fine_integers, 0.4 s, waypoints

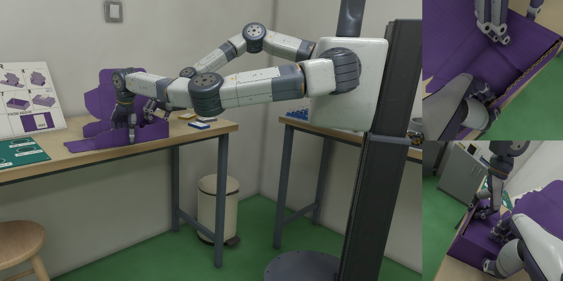R 689 67 876, 16 25 -95, 58 76 30, 36, tips 13 20 124, 21 71 125, 4 72 125, -12 68 121, -28 70 109. L 711 212 834, -25 24 -94, -70 63 34, 0, tips 16 -39 122, 20 -53 121, 5 -53 121, -13 -59 120, -28 -59 109. Camera 89 1115 1186, 32 -90 -31, -94 -34 3
68936,6666,87566,9628,28739,4448,3593,1298,2029,12376,2113,7087,12493,415,7159,12476,-1222,6809,12127,-2753,7030,10906,71124,21242,83421,12068,-27130,-4864,0,1609,-3890,12213,2050,-5299,12117,460,-5331,12110,-1260,-5856,11980,-2796,-5946,10908

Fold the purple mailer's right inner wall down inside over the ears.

68960,6806,85709,9141,29599,3140,1910,1398,2729,12276,2115,7068,12489,426,7102,12495,-1224,6803,12130,-2746,7015,10905,70844,21620,81546,11879,-26970,-5126,8,1752,-5854,11340,2044,-4769,12006,390,-5559,12186,-1271,-5959,12024,-2709,-5974,10908
